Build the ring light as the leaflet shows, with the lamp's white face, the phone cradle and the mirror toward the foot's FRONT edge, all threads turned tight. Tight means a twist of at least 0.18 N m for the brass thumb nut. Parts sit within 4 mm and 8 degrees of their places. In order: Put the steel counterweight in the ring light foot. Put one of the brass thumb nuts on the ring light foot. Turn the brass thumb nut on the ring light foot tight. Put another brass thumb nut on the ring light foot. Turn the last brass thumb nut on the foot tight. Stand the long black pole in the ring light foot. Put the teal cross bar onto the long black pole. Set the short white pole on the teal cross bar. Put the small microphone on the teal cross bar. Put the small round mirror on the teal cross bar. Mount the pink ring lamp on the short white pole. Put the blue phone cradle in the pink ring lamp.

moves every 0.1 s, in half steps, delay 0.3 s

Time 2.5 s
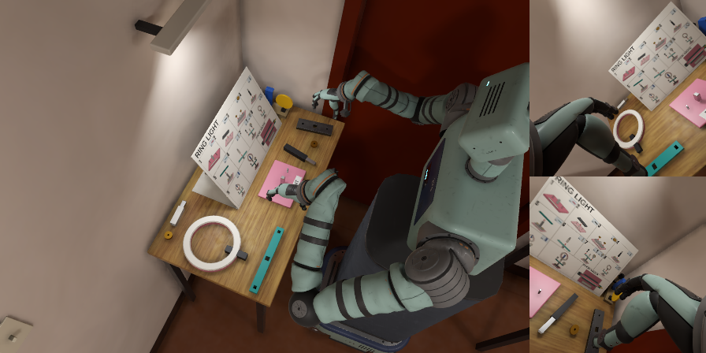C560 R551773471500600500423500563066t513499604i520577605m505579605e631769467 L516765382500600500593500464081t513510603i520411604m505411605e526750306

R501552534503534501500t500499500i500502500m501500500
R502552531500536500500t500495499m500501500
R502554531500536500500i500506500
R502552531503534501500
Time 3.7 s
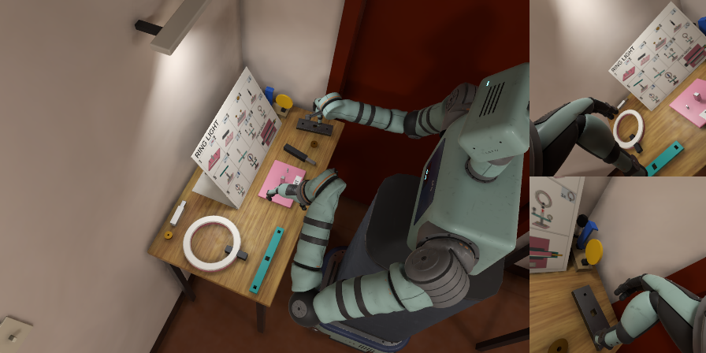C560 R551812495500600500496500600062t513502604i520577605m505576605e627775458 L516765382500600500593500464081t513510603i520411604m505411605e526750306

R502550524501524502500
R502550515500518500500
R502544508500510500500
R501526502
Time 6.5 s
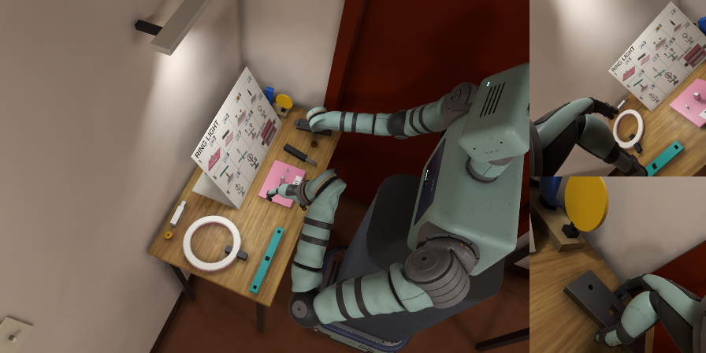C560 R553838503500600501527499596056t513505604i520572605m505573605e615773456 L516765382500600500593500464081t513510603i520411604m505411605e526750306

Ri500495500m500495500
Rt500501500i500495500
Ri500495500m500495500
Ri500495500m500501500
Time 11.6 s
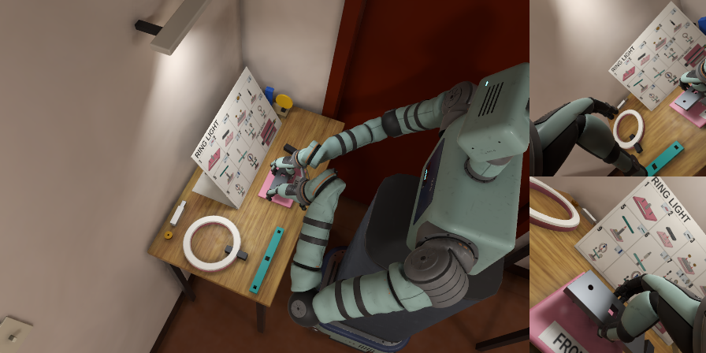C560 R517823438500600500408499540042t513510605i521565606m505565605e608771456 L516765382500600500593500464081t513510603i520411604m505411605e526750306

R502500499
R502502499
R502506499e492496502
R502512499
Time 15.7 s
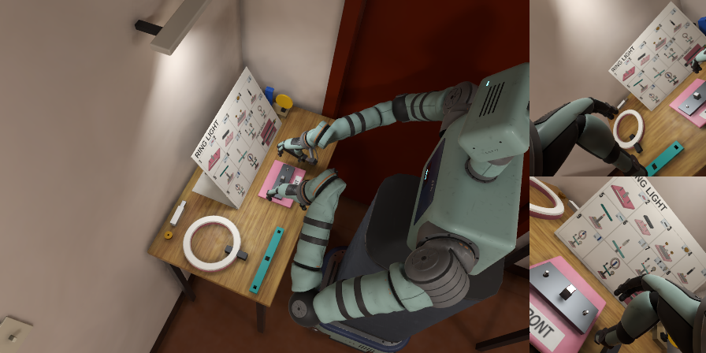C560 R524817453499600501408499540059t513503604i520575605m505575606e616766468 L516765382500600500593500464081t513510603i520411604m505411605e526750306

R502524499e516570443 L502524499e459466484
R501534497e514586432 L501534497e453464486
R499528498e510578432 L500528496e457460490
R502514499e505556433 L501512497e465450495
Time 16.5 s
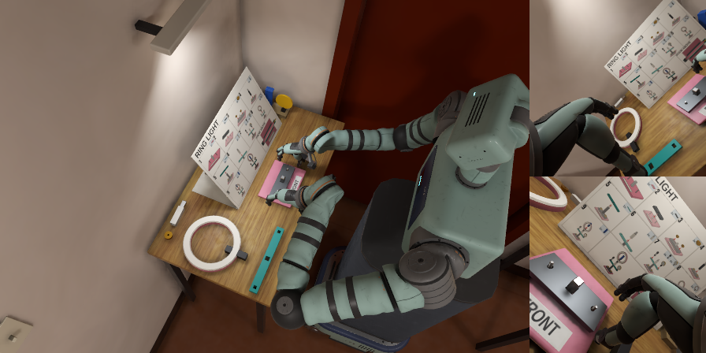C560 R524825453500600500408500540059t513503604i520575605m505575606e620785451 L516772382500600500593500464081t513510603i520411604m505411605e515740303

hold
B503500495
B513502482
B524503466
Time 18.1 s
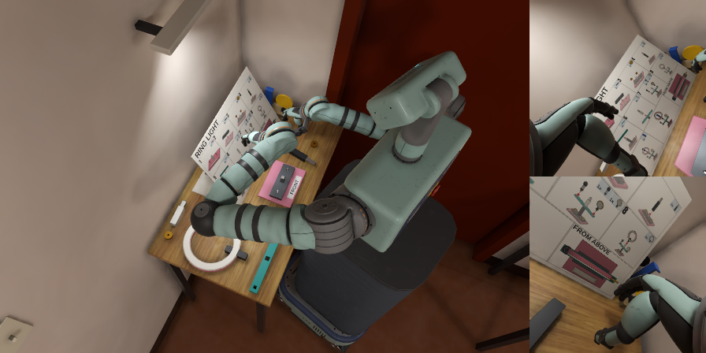C560 R528825494500600501428499569059t513503604i520575605m505575606e617786456 L496772429500600500575500434081t513510603i520411604m505411605e466737356

hold
hold
hold
hold
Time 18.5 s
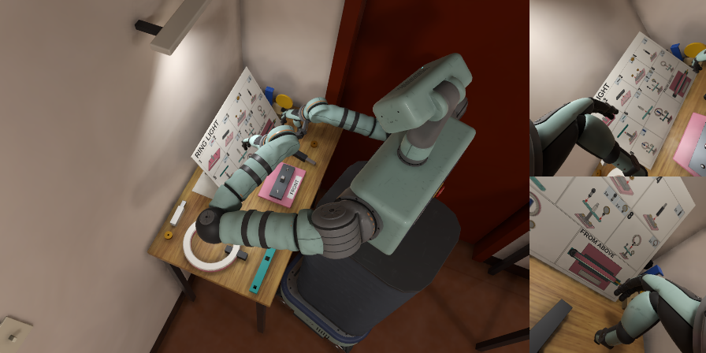C560 R527825492500600501426499567059t513503604i520575605m505575606e617786456 L497772426500600500577500436081t513510603i520411604m505411605e470737352

hold
hold
hold
hold
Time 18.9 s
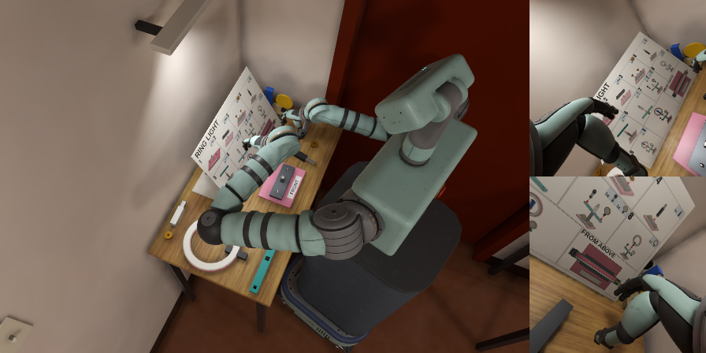C560 R527825492500600501426499567059t513503604i520575605m505575606e617785456 L497772426500600500577500436081t513510603i520411604m505411605e470737352

hold
hold
hold
hold
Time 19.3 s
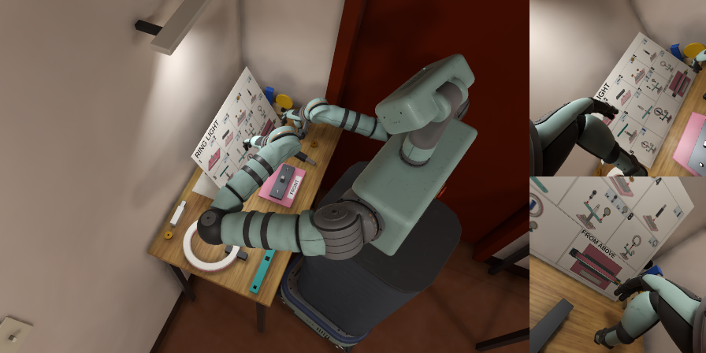C560 R528825491500600501426499567059t513503604i520575605m505575606e617786456 L497772426500600500577500436081t513510603i520411604m505411605e470737352

hold
hold
L468520482500486500500t500499500i500504501m500502500
L433544464500472500500t500493501i500510501m500507500
L418550457500468500500t500489501i500514501m500512500
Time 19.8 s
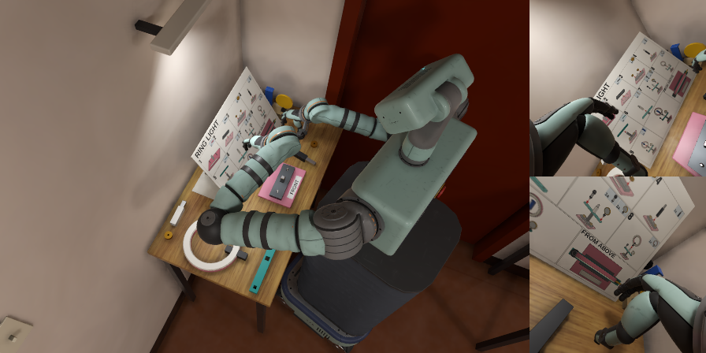C560 R527825491500600501426499567059t513503604i520575605m505575606e617786456 L497772426500600500577500436081t513510603i520411604m505411605e470737352

L418550457500468500500t500485501i500512500m500512500
L420550458501468501500t500487500i500511500m500512500
L421550459500468503500t500488500i500510500m500512500
L421550459499468501500t500495500i500505500m500507500
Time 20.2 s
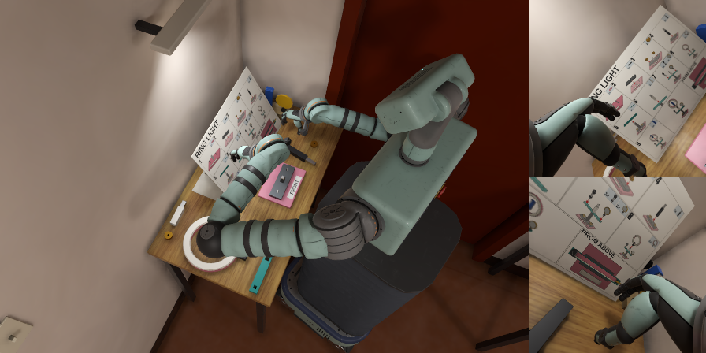C560 R528825491500600501426499567059t513503604i520575605m505575606e617786456 L487778421501600500585499447078t513507604i520418606m505414605e470740342

L423550461500468500500t500495500i500504500m500505500
L421552459501468501500t500496500m500501500
L421550459500468503500t501485498i500507499m500506499
L423550461500468503500t499500500i500501500m500501500
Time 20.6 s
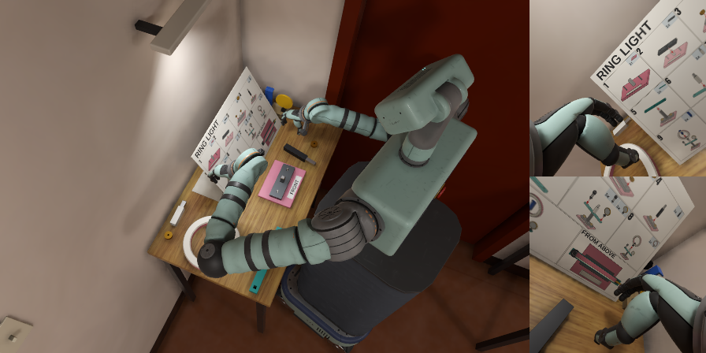C560 R527825491500600501426499567059t513503604i520575605m505575606e617786456 L467792411501600500596499472047t513491605i520432606m505431605e471743332

L423550461501468501500t500490499i500505500m500507499
L423550461500468500500t499506500i500497500m500499500e503508505
L423550461499468501500t500504500e502508515
L421548462500468503500
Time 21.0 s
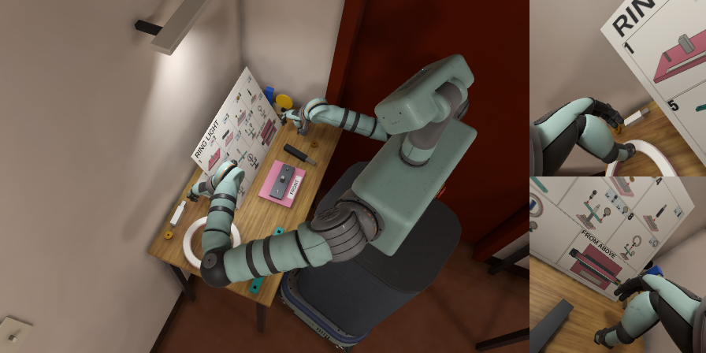C560 R527825491500600501426499567059t513503604i520575605m505575606e617786456 L449804402500600500600500496034t513482604i520437605m505435605e473746327

L424548462501468501500
L431550466501470501500
L440550471500476503500
L461548481499484501500
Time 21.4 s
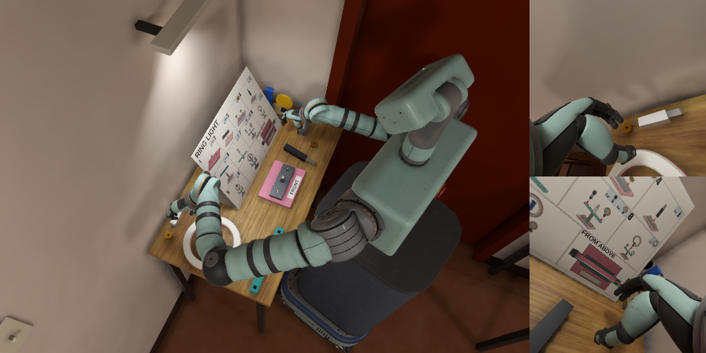C560 R527825491500600501426499567059t513503604i520575605m505575606e617785456 L431816393500600500598500521040t513486604i520434605m505434605e474748330

L480544490499490501500
L493526499
L501506501
L503496500501500501500
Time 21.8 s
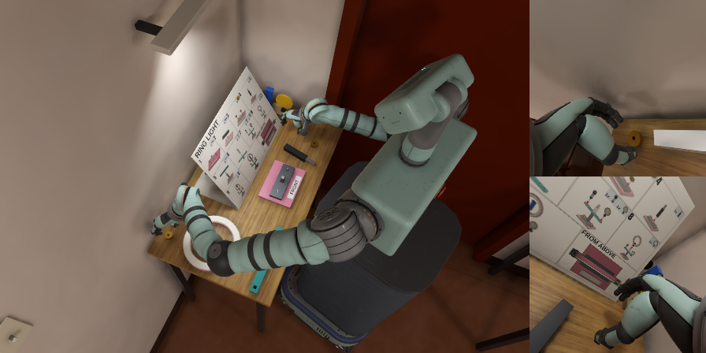C560 R527825491500600501426499567059t513503604i520575605m505575606e617785456 L418828386501600500592500538041t513487604i520434605m505434605e476752337

hold
L503498500
L506512500
L507526498
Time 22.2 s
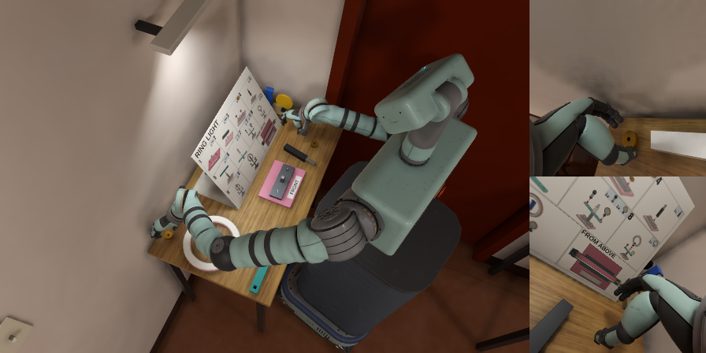C560 R527825491500600501426499567059t513503604i520575605m505575606e617785456 L417831386500600500592500540041t513487604i520434605m505434605e477754340

L504528498
L504522498
L504510498
hold
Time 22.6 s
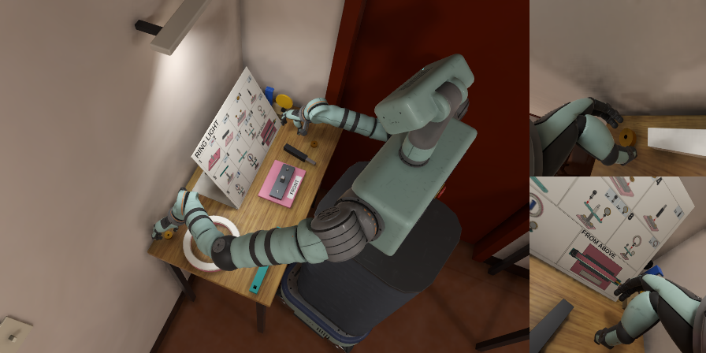C560 R527825491500600501426499567059t513503604i520575605m505575606e617785456 L417835386500600500592500540041t513487604i520434605m505434605e478756341

L501498499
hold
hold
hold
Lm500500501
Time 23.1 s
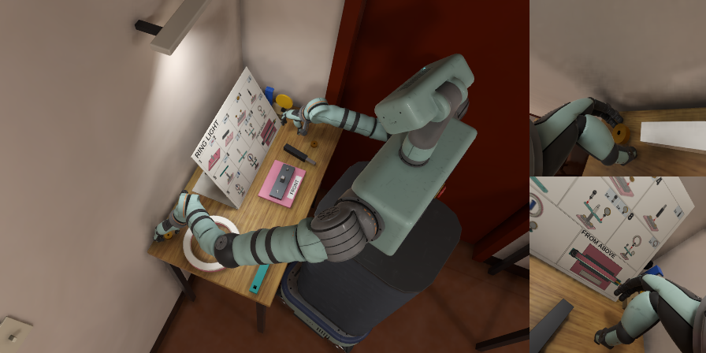C560 R527825491500600501426499567059t513503604i520575605m505575606e617785456 L417838386500600500592500540041t513487604i520434605m505434605e479757343

Lt500494500i500505500m500504500
hold
Lm500505500
Lt500496500i500504500m500504500
Lt500496500i500504500m500504500
Li500504500m500504500
Lt500496500i500504500m500504500
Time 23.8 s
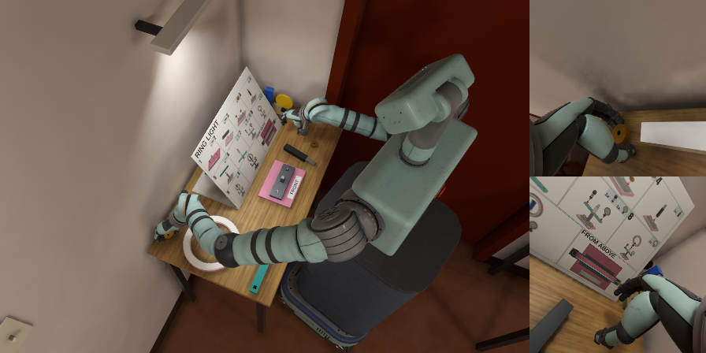C560 R527825491500600501426499567059t513503604i520575605m505575606e617785456 L417838386500600500592500540033t513484604i520439605m505437605e479757343

Lt500495500i500504500m500504500
Li500504500m500505500
Lt500495500i500504500m500505500
Lt500499500i500502500m500499500
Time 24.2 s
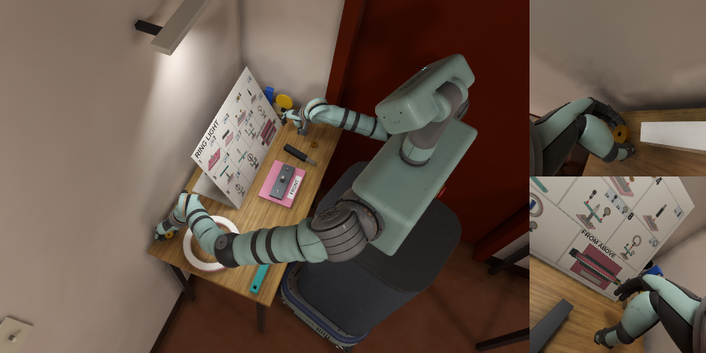C560 R527825491500600501426499567059t513503604i520575605m505575606e617785456 L417838386500600500592500540027t513482605i520443605m505442605e479757343

Lt500492498m500502499
Lt501486497i499504499m500504498
Lt502481495i499506498m500508497
Lt502483495i499507497
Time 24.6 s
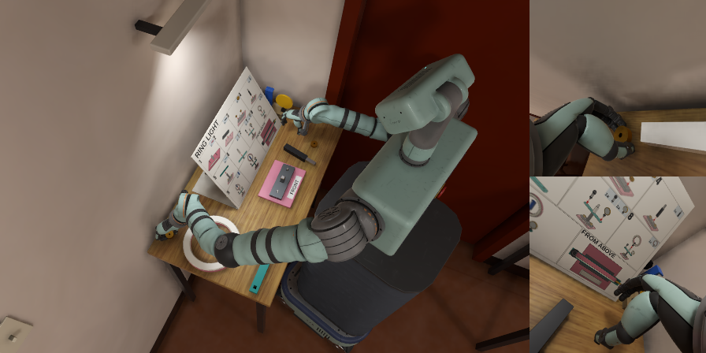C560 R527825491500600501426499567059t513503604i520575605m505575606e617785456 L417838386500600500592500540024t513481605i520446605m505444605e479757343

Lt502483495i499509497m500509497
hold
hold
R494490468494488510500t500495500i500505500m500505499 L509476502
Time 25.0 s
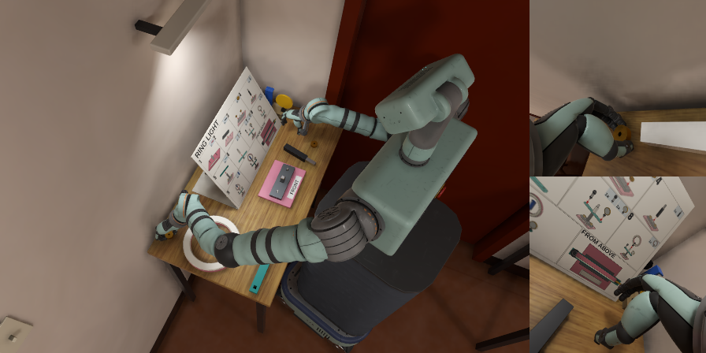C560 R527825491500600501426499567059t513503604i520575605m505575606e617785456 L417838386500600500592500540021t513478604i520446605m505444605e479757343

R487484440487478518500t500492500i500508500m500508499 L522456506500504500500e485482465
R492486434484474521500t500492500 L550452510500508500500e486482453
R502492440483472519500 L579456517500512500500e494490452
R514498451481472518500m500502500 L595460523500514500500
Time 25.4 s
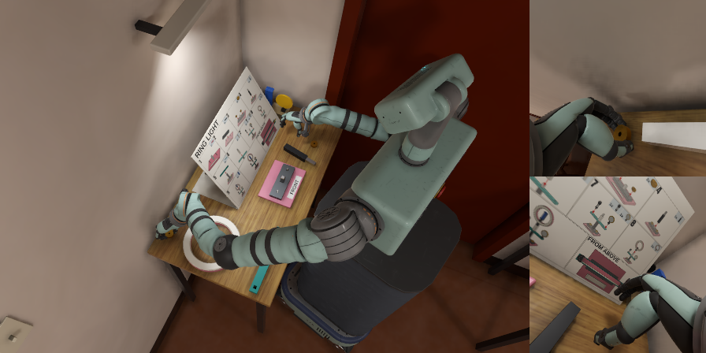C560 R526824487495600497422498563064t513501604i520578606m505578605e618786456 L419835386500600500592500540021t513478604i520446605m506445605e479757342

R523504459480474517500 L599462524500516500500
R525510463480472514500 L599464527500516500500
R522512463481470510500 L598466528499516499500
R513508458483470504500 L598470528500514497500e507510501
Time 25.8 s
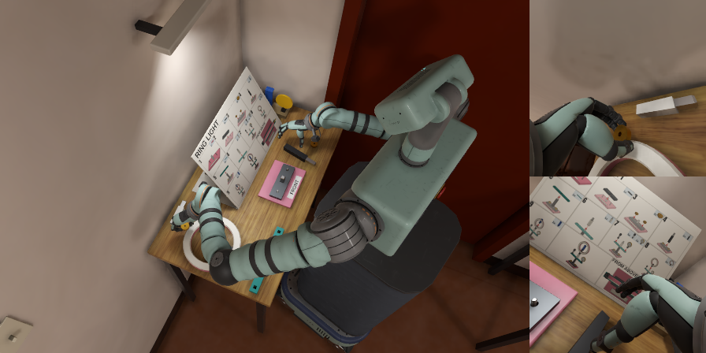C560 R526823474483597483412493546076t512495604i520583605m505583605e626785457 L435827390499600501595501531021t513478604i520446605m506445605e477754331

R503504454484470500500 L598474531501514499500e508514509
R489502450487470497500 L597478533500514500500e514524520
R475502443490470494500 L594482536499512499500e520532529
R472508451494476492500 L594486538499512499500
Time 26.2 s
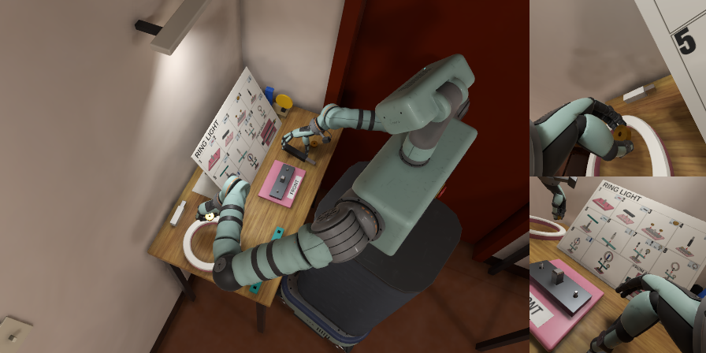C560 R530825464484593466404493527076t513495604i520583605m505584605e632781463 L456820396499600501598501520021t513478604i520446605m506445605e479756328

R475516462497484495500 L593492543500512500500e549560535
R486518477497492497500 L592496544500510500500e576578535
R495514490 L593500545500508500500e594582538
R500506497 L591504548500508500500e602570542
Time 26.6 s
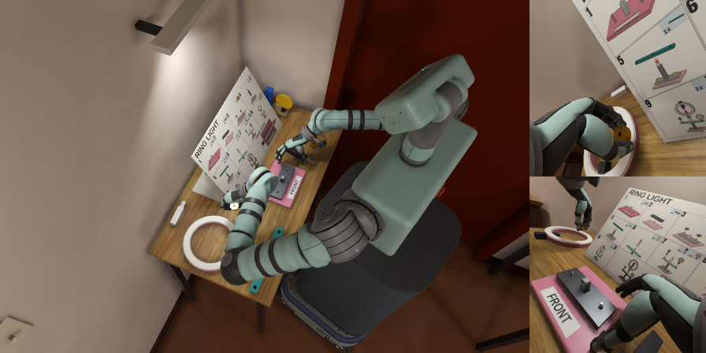C560 R525827453496591458400499508076t513495604i520583605m505584605e624780467 L477817405499600500599501510021t513478604i520446605m506445605e483763334

L588510551500508500500e602558545
L585514552501506501500e592540547
L577520549501506501500e568522547
L557530538e532506536
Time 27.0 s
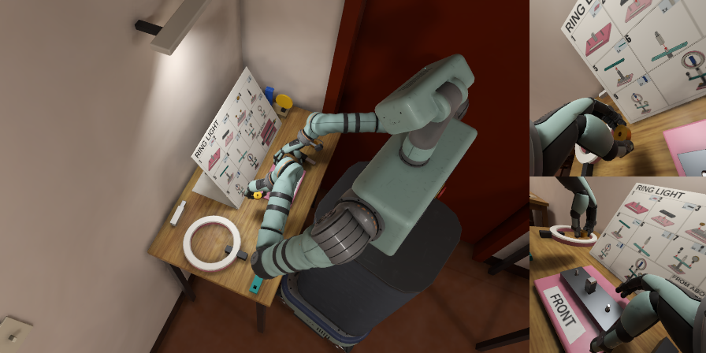C560 R524831451497590457400500506076t513495604i520583605m505584605e620781466 L497818415500600500600500504020t513478604i520446605m506445605e502780342

L537534522e508498524
L517522507
hold
hold
